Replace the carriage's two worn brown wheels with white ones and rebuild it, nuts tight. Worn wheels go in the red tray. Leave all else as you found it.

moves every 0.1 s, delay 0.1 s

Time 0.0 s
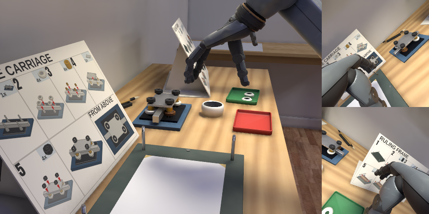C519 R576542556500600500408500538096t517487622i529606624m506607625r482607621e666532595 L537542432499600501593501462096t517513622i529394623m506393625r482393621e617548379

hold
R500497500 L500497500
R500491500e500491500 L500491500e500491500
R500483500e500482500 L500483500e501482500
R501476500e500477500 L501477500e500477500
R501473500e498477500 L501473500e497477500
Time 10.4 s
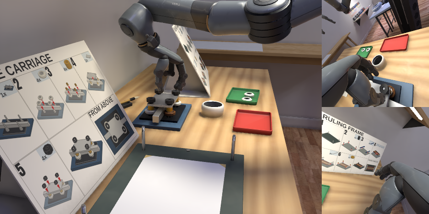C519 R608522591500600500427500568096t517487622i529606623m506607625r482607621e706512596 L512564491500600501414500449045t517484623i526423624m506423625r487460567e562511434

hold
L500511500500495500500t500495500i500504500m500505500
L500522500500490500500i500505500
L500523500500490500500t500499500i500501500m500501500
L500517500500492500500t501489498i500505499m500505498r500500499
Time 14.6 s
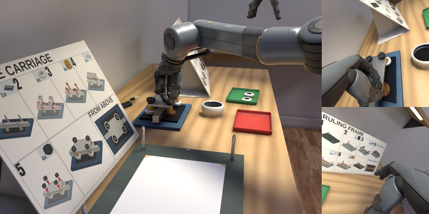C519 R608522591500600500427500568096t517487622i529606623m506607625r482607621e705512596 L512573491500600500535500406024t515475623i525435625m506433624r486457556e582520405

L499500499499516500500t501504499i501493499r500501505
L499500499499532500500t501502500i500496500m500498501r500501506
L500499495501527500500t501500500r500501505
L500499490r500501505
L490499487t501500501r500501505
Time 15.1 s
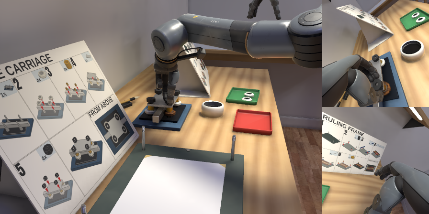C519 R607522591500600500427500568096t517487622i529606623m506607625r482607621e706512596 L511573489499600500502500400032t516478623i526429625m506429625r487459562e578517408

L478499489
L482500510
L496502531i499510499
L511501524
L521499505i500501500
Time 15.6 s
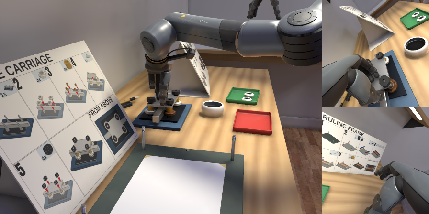C519 R607522591501600500427500568096t517487622i529606623m506607625r482607621e705512596 L507573495500600501501501400032t516478624i526430625m506429625r487459566e574519415

L525499501t502498500i500499500
L526499506t506495500
L522499491t508490499
R501501503 L514500470t506488499
L496500475t502496499
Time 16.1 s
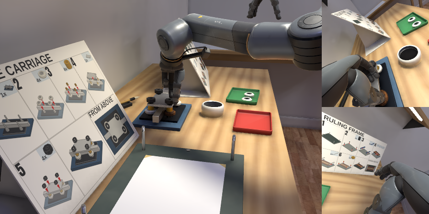C519 R608522591500600500427500568096t517487622i529606623m506607625r482607621e705512596 L517572493499600500502500400033t517479624i526430625m506429625r487459566e579518408

L478500493t499501500
L466500497t498502500
L465501494m500508498
R497500499 L479501509t499501500m500506498
L497501530i499508498m500501499
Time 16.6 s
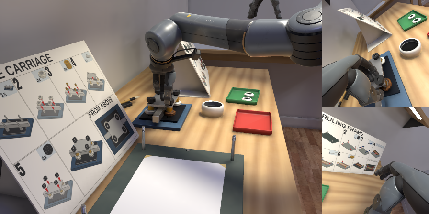C519 R608522592500600500427500568096t517487622i529606623m506607625r482607621e706512596 L507572488500600501501501400034t517476623i526423626m506429625r487459566e576517410

L512499524i500503499m500499500
R502500501 L520498505
L524499502
R503499500 L526500507t506496500i500499500
R502500501 L523499491t507491500
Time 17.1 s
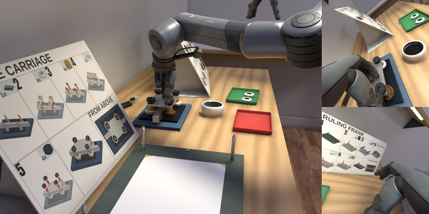C519 R607522591501600500427500568096t517487622i529606623m506607625r482607621e705512596 L512572494499600500502500400038t512485624i526430624m506429624r487459566e576519411

R501501502 L515499471t505489499
L496500476t501496500
L477500493t499500500
L465500496t498502500
L465501494m500508499
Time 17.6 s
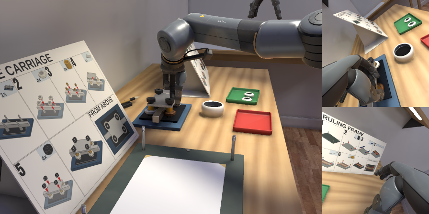C519 R609522591500600500427500568096t517487622i529606623m506607625r482607621e706512596 L513572488499600501501501400033t518476624i526429624m506423626r487459566e578517409

R498500499 L479501509i500504500m500506499
R499499497 L497501530i499508500m500501500
L512499524
L520499505i500501500
R502500501 L524499502
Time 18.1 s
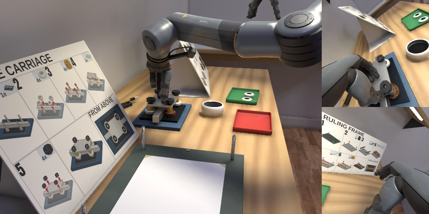C519 R607522591501600500427500568096t517487622i529606623m506607625r482607621e705512596 L508572495499600500502500400033t513480623i526430625m506430625r487459567e575519413

R502499500 L526499507t506495500i500499500
L523500491t507491500
R502501503 L514500470t505489500
L496500475t501496500
R499499498 L478500493t499500500
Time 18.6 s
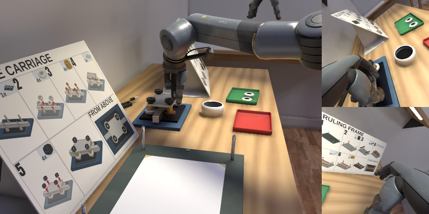C519 R608522592500600500427500568096t517487622i529606623m506607625r482607621e706512596 L518572488499600500502500400030t518476624i526429625m506428625r487459566e581517404

L465500497499500500500
L464501494t499502500m500508498
L479501509
R499499498 L498500529i499508499m500501500
L512498524i500503499m500499500
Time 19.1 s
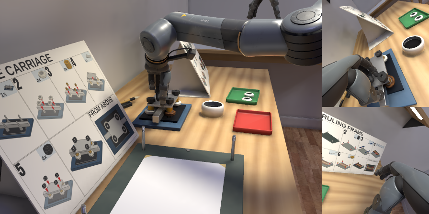C519 R608522592500600500427500568096t517487622i529606623m506607625r482607621e706512596 L506572489500600500501500400032t517477624i526427625m506430624r487459567e575518413

L520499506
R502500501 L524500502t502498500i500499500
L526500507t505494499
L522499491t506490499
R502501502 L514499470t505489499
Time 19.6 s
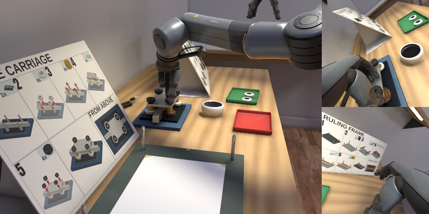C519 R607522591500600500427500568096t517487622i529606623m506607625r482607621e705512596 L515572495499600500502500400039t514485624i526429624m506429624r487459567e577519410

L496500475t501497500
R499499498 L478500493t499501500
L466500496
R497501501 L464502494m500508498
R498501499 L478501509m500507499
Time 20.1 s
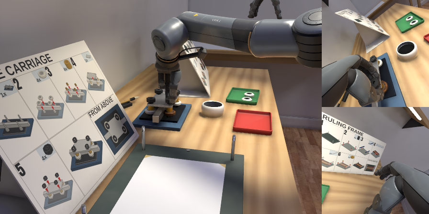C519 R608522591500600500427500568096t517487622i529606623m506607625r482607621e706512596 L511572488500600501501501400035t517476623i526425625m506425625r487459567e578517409

R499499498 L497500530i499508499m500501500
L512499524
L520499505i500501500
L524500502e509498484
R502499500 L526500507t506495500
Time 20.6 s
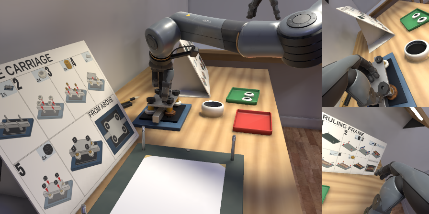C519 R607522591501600500427501568096t517487622i529606623m506607625r482607621e705512596 L511572494499600499502499400036t512483623i526430624m506430624r487459567e576518411

L523500491t507491500
R502501502 L514499470t505489500
L496499475t501496500
L478500493t499500500
R498500499 L465501497t498502500
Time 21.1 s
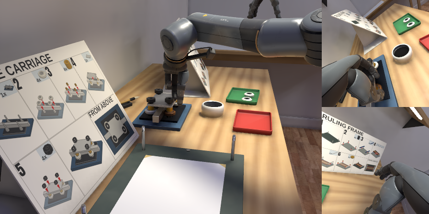C519 R609522591500600500427500568096t517487622i529606623m506607625r482607621e706512596 L517571488499600500501500400032t518475624i526430625m506424625r487459567e579517406

L464501491m500507499
R497501499 L476501489m500506499
L491501491i499509499m500501500
L499500495i499509499
Li499509499
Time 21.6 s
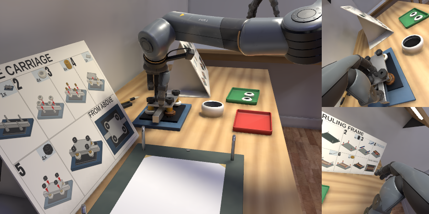C519 R607522591501600500427500568096t517487622i529606623m506607625r482607621e705512596 L505572485499600500501500400033t517477624i526425625m506430625r487459567e575516411

L502500500
L502500501i499507499
R502499500 L502500501i499506498
L504500509
L507500517
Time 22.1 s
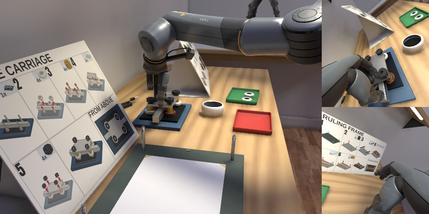C519 R607522591500600500427500568096t517487622i529606623m506607625r482607621e705512596 L505572486499600500502500400031t517477624i526430625m506430625r487459567e575516411

L515500516
L523501509i500499500m500496501
L518501502i500499501
L508500499i500500501
Li500497501
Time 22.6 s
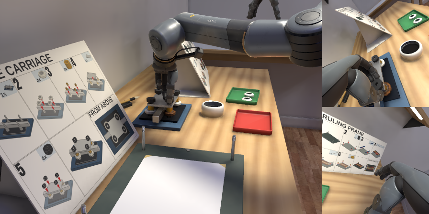C519 R608522591500600500427500568096t517487622i529606623m506607625r482607621e706512596 L512572491499600500502500400030t517477624i525432624m506429625r487459567e577518409

hold
hold
Li500499500
L507499498
L518499495
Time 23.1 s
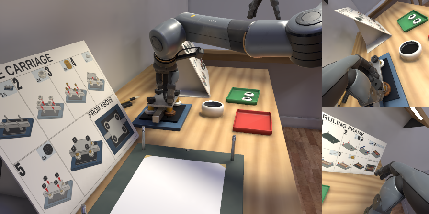C519 R608522591500600500427500568096t517487622i529606623m506607625r482607621e706512596 L512572491499600500501500400031t517477624i526430625m506429625r487459567e577518409

L522499492
L515499488m500501500
L499499490
L482500500
L469500503m500503499
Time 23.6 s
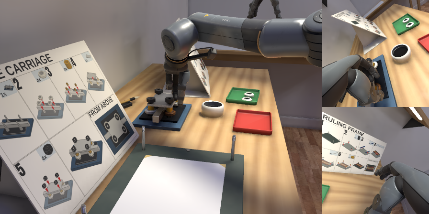C519 R608522591500600500427500568096t517487622i529606623m506607625r482607621e706512596 L518572486499600500501500400032t517477624i526430625m506427625r487459567e582516403

L462501495
R497500499 L471501494m500508498
L487501504
R500499498 L505500512500508500500i499508499m500500501
L517500510500527500500i499506499m500499500
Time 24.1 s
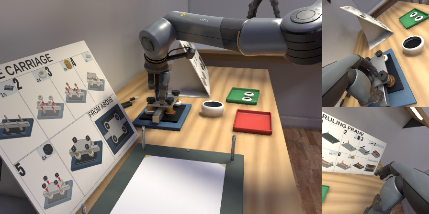C519 R607522591501600500427500568096t517487622i529606623m506607625r482607621e705512596 L506572488500600500501500400032t517477624i526427625m506431624r487459567e575517412

R501500501 L517500505500541500500
R501500501 L509501502500546500500m500499500
L502500500500546500500i500501500
L500499500499546499500i500498500
L500498501499537499500i500497501
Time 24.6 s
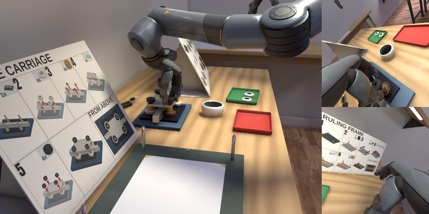C519 R608522591500600500427500568096t517487622i529606623m506607625r482607621e705512596 L511572490499600501430500429030t517477624i525432624m506429625r487459567e565514431

L500497501499519499500
L500499500499505500500i500499500
hold
L500500499500500500500
hold
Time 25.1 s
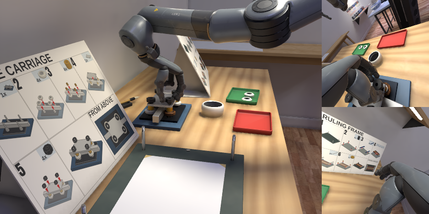C519 R608522591500600500427500568096t517487622i529606623m506607625r482607621e706512596 L512572491500600500414500449031t517477624i526429625m506429625r487459567e563513436

hold
Lt500495500i500504500m500505500
L501499499500499500500
L501499499500498500500t500495500i500504500m500505500
L500500499500496500500t500499500i500499500m500501500
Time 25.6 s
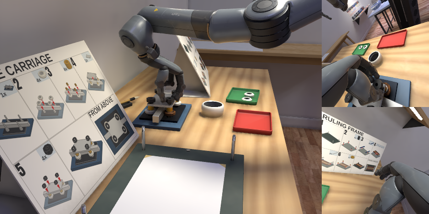C519 R608522591500600500427500568096t517487622i529606623m506607625r482607621e706512596 L512572491500600500414500448024t517474624i525433624m506433625r487459567e563513436

L500500500500490500500t501493498i500502499m500503498r500500499
L500500500500482500500t501487496i500505498m500506497r500500497
L501500500500469501500t502483495i499508498m500508497e512504467
L502500500500457501500r500500497
L502500500501452501500t502484496m500507498r500500497
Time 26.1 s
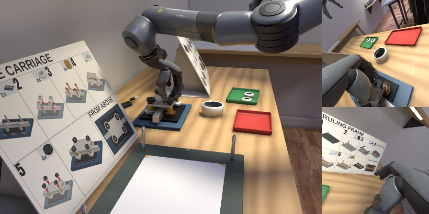C519 R608522591500600500427500568096t517487622i529606623m506607625r482607621e706512596 L511572491499600499440499420020t516471623i525434624m506435624r487459564e568515422

L502500500501450501500
L502500501501450500500r500500497
L502500501501451500500m500508497
L502500501500452501500t504484495r500500497e523507478
L502501502500453501500
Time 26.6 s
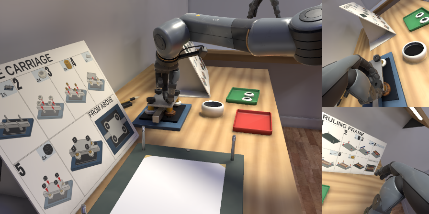C519 R608522591500600500427500568096t517487622i529606623m506607625r482607621e706512596 L512572490500600499529499404019t515471623i525434624m506435624r487459560e581517404

L502501503500452501500
L503500503500451501500i499507498r500499498
L502500503500450501500
L502499503499450501500
L501498503499450501500
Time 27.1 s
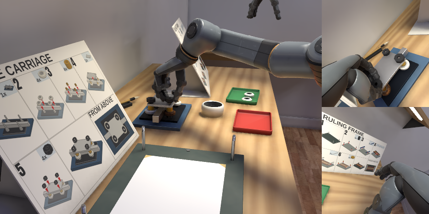C519 R608522591500600500427500568096t517487622i529606623m506607625r482607621e705512596 L512571490500600500590500457019t516470623i525434624m506434624r487459557e589530408

L501497503499452501500t503486496i499508498r500499500
L501497503499469501500
L501498503499489500500
L502499502499498500500
hold
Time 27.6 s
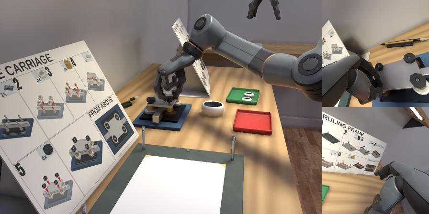C519 R608522591500600500427500568096t517487622i529606623m506607625r482607621e706512596 L512571491500600500598500522019t517470623i525433624m506434624r486457557e589539424

L501499502
hold
L501496502t502487497
L502491500500502499500
L509489491500515499500
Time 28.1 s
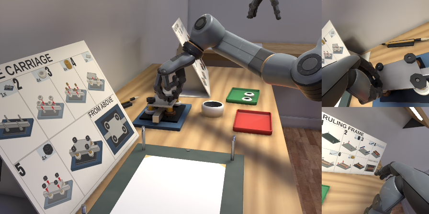C519 R608522591500600500427500568096t517487622i529606623m506607625r482607621e706512596 L512570491500600500598500522020t517470623i525433624m506434624r486457557e589539424

L517491479499529499500t501487496m500506498
R500499498 L522494471500536500500
L523497468501539500500
L524500468500540499500
L524501468500540499500
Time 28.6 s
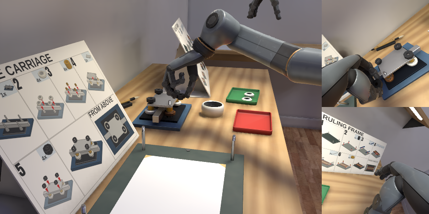C519 R608522591500600500427500568096t517487622i529606623m506607625r482607621e705512596 L522566478499600500593500464020t517471623i525434624m506435624r486457557e602528396

L524503469500539499500
R501500501 L523505469500539499500
L522509470500540499500
R500500500 L520515471501540499500e503470486
L516522476501539499500e497487496
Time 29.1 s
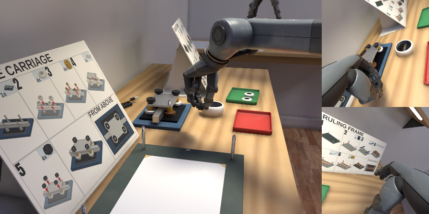C519 R608522591500600500427500568096t517487622i529606623m506607625r482607621e706512596 L534569462499600499543499410020t517471623i525434624m506435624r486457557e608506380

L513529481500539500500e490501504
L508532487500538500500
L504532492500534499500
L501525497500522499500
L501517499
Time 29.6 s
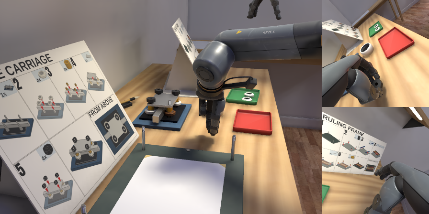C519 R608522591500600500427500568096t517487622i529606623m506607625r482607621e706512596 L540584455499600500482500402020t517471623i525434624m506435624r486457557e602509384

L501509499
hold
hold
L500501500
hold
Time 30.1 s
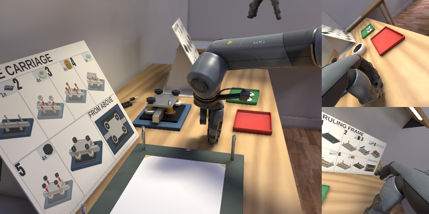C519 R608522591500600500427500568096t517487622i529606623m506607625r482607621e706512596 L540588455499600501475500403020t517471623i525434624m506435624r486457557e600511386

Lt500488496
Lt500493498i500504499m500503499
Lt500499500i500501500m500501500
Lt501501500i500499500m500499500
Lt501501500i500498500m500498500
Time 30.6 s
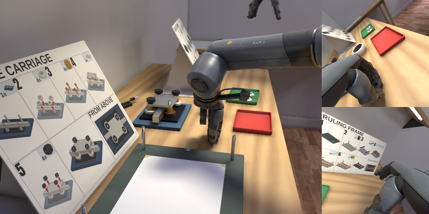C519 R608522591500600500427500568096t517487622i529606623m506607625r482607621e706512596 L540588455499600501475500403021t516472623i525434624m506435624r486457557e600511386

Lt500502500i500497500m500498500
Lt500502500i500497500m500497500
L500496500t500508500i501492500m500491500r500501503
L500487500m500492500r500501505
L498475503500502500500i500496500m500495500r500501505
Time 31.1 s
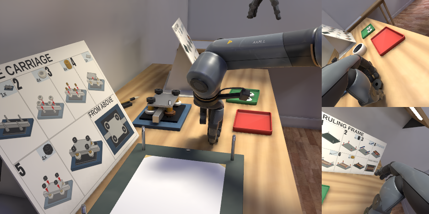C519 R608522591500600500427500568096t517487622i529606623m506607625r482607621e706512596 L540587455499600500475500403033t517477623i526427624m506428624r487458558e600511386

L495463508500504500500t500503500r500501506
L490460516500506500500r500501505e483485503
L484468527500508500500r500501504
L478478537500508499500
L475489541500507499500
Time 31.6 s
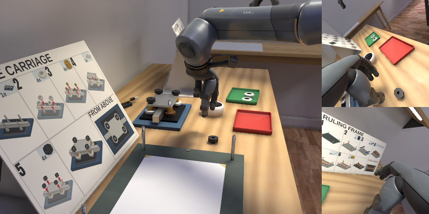C519 R608522591500600500427500568096t517487622i529606623m506607625r482607621e706512596 L535570464499600501465500406040t517482623i526425624m506425624r487460566e593505387

L473495543500507500500
L474498544500508501500
L474499544500508501500
L474499544500507501500
L474499544501507501500
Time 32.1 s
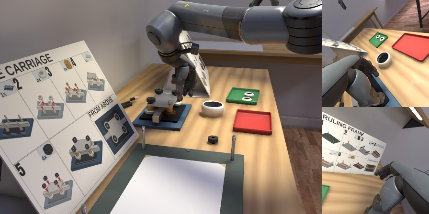C519 R608522591500600500427500568096t517487622i529606623m506607625r482607621e706512596 L521568487500600500451500413040t517482623i526425624m506425624r487460566e574511408

L474500544501508501500
L474500543500507501500
L475500541500507501500
L479501536500506501500
L483502529500505501500
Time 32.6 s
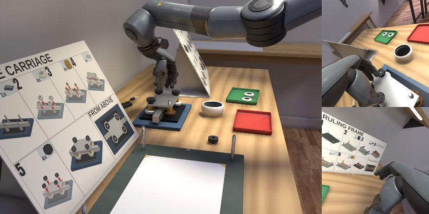C519 R608522591500600500427500568096t517487622i529606623m506607625r482607621e706512596 L506568513501600500439501421040t517482623i526425624m506425624r487460566e561511447

L488502518500503501500
L495501508
hold
L500500498
hold
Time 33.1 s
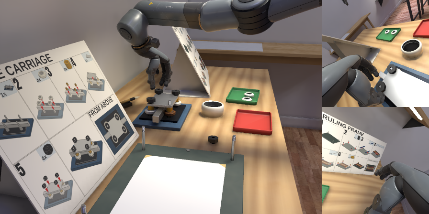C519 R608522591500600500427500568096t517487622i529606623m506607625r482607621e706512596 L503569518500600500436500423040t517482623i526425624m506425624r487460566e560508457

L500500500
L500502501500493500500t500497500i500503500m500503500
L500506501500477500500t500496500i500501500m500502500
L501509499500465501500t500499500m500501500e509520451
L501509498501462501500t500498500i500500501m500501500e513518451
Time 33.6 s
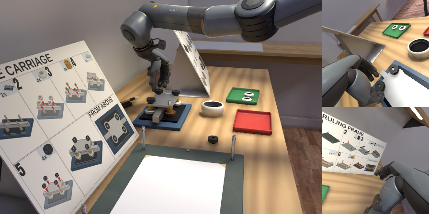C519 R608522592500600500427501568096t517487622i529606623m506607625r482607621e706512596 L503571518500600499456499410036t517479623i526427624m506427624r487460566e561512451

L502507500502469500500t501493499i500504500m500504499r500500498
L501503501501484500500t500500501i500499500m500501500r500500501
Li500501500r500500501
Lt499503501
hold
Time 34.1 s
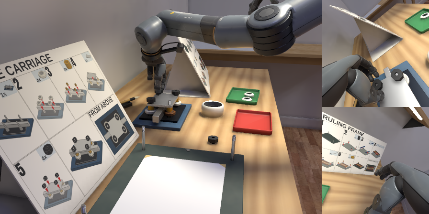C519 R608522591500600500427500568096t517487622i529606623m506607625r482607621e706512596 L503573518500600500490500401034t517479624i526427625m506428624r487460567e565517436

hold
hold
L500500499
hold
L500500499
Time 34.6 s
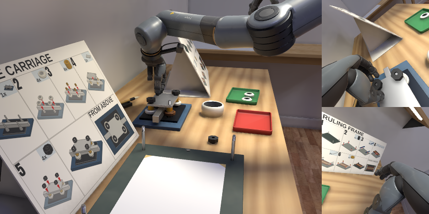C519 R608522591500600500427500568096t517487622i529606623m506607625r482607621e706512596 L503573518500600500490500401034t516479624i526428625m506428624r487460567e565517436

hold
hold
Lt500496499i500502500m500502500
Lt500493499i499508500m500507500
Li499510500m500511500
Lt500496500i499506500m500505500
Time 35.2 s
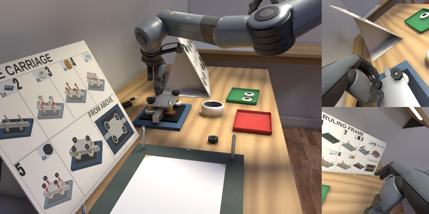C519 R608522591500600500427500568096t517487622i529606623m506607625r482607621e706512596 L503573517500600500490500401028t516476623i526431625m506430624r487460567e565517436

Lt500497501i500500499m500499500
L500500499500499500500t501489498i499507498m500505498r500500499
L500500498t503475491i499514495m500513494r500500497
Lt505465484i498521493m500520491
L500500500500498500500r500500497
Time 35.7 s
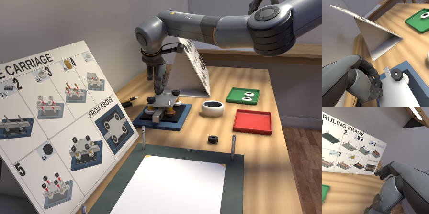C519 R608522591500600500427500568096t517487622i529606623m506607625r482607621e706512596 L504573517500600500490500400019t517470623i525435625m506434624r487460565e565517436

L501500501499481501500i498522492m500521491r500500497e508509486
L502501502499461501500t504466484r500500497e522527482
L502500502501451501500i498520493m500519492r500500497e529535487
L502500501501448501500t505466485r500500497
L502500502500447501500
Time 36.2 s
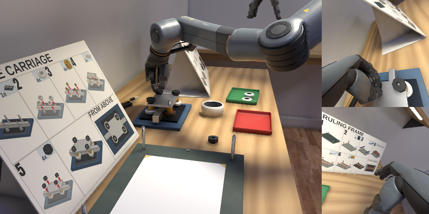C519 R608522591500600500427500568096t517487622i529606623m506607625r482607621e706512596 L504573518500600499538500408018t515470623i525437624m506435624r487460561e573526430

L502500502500447501500t506469487i499518494m500518492r500499498
L502500502500462501500t505471488i499517494r500499498
L502500501500483501500t505473489i499516494m500517493
Lt505474490i499515495m500516494r500499499
Lt505475491m500515494
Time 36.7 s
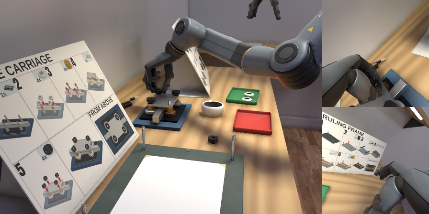C519 R608522591500600500427500568096t517487622i529606623m506607625r482607621e705512596 L503573518499600500591501458018t515470623i525437625m506434625r487459558e581536436

Lt504477492i499513496m500514494r500499499
L501499500t502489497i500506498m500507498
L499498498500500499500t499500500i500500499m500500499r500501500
Lt500501500i500499500m500499500
Lt500501500i500499500m500498500
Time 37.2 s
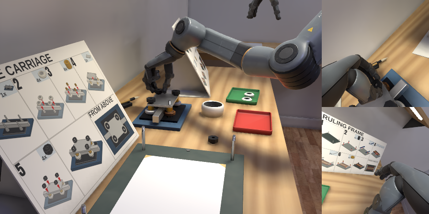C519 R608522591500600500427500568096t517487622i529606623m506607625r482607621e706512596 L503573518500600500591500459021t516472623i525435625m506433625r487458557e580536436

Lt500501499i500499500m500498500
Lt499503500i500497500m500496500
L499500499500515500500t500506500i501494500m500496500r500501504
L499500498500535499500t501504500i501494499m500498499r500501505
L500500499500546499500t501502500i500498499r500501506
